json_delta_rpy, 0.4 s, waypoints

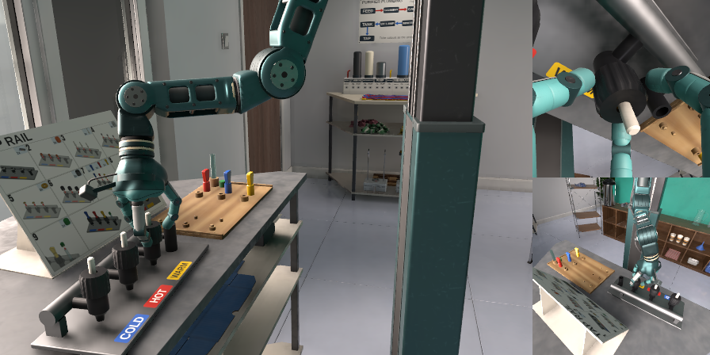R 420 165 96, 6 -29 -96, 20 -93 29, 49, tips 0 -33 152, 28 16 153, -28 16 152. Base. Camera 42 930 439, 18 -94 -29, -98 -18 -3

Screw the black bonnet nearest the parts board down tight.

{"arm": {"position": {"x": 0.0, "y": -0.9, "z": -0.1}, "rotation": {"roll": -0.1, "pitch": -0.1, "yaw": 39.6}, "grip": 0.34, "thumb": {"thumb_x": 0.0, "thumb_y": 0.0, "thumb_z": 1.0}, "index": {"index_x": 1.6, "index_y": 0.8, "index_z": 0.0}, "middle": {"middle_x": -0.1, "middle_y": 0.3, "middle_z": -0.1}}}
